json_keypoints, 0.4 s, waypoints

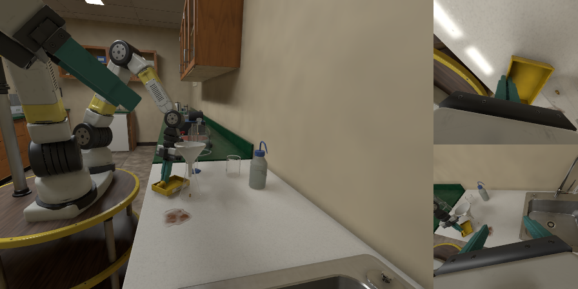R 361 -519 376, 70 29 -65, 39 -92 0, 92. L 404 -47 28, -19 -17 -97, 69 -72 0, 3. Camera 435 -860 385, 22 94 -24, 97 -22 3
{"right": {"points": [277.4, -553.9, 454.8, 339.5, -467.0, 376.6, 382.9, -570.1, 376.4]}, "left": {"points": [426.8, -25.8, 143.8, 412.1, -55.2, 27.8, 396.0, -38.4, 27.9]}}

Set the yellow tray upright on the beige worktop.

{"right": {"points": [277.6, -553.9, 454.8, 339.6, -466.9, 376.6, 383.0, -570.1, 376.4]}, "left": {"points": [426.4, -25.9, 136.7, 411.0, -54.4, 20.7, 397.0, -39.8, 20.8]}}
